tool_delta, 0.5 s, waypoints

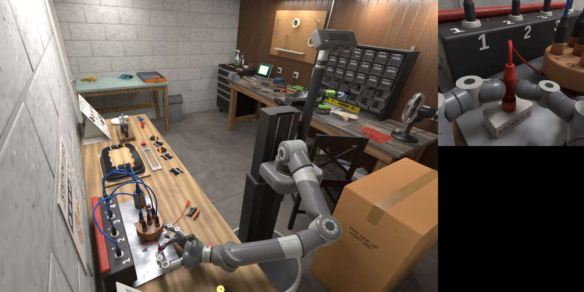R -187 800 567, -98 11 14, 14 3 99, 8, tips 0 -18 157, 30 94 176, 0 13 160, -30 95 176. Base. Camera 867, 3 49 87, 100 -5 0

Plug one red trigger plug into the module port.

R502500504494489498515t500494502i500525485m500509500r500523487 B500500500
